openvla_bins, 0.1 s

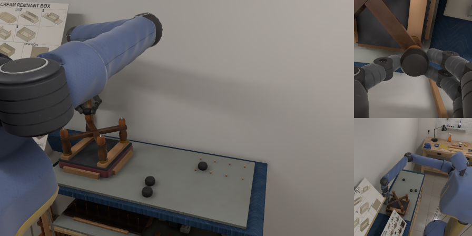R -445 -42 1458, -2 91 42, -97 -12 21, 36, tips 0 -29 176, 15 30 177, -15 29 177. Base. Camera 801, 1 -91 -41

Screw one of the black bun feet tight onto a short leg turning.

128 128 128 127 162 143 37 128 128 128 128 127 128 128 128 128 128 128 128
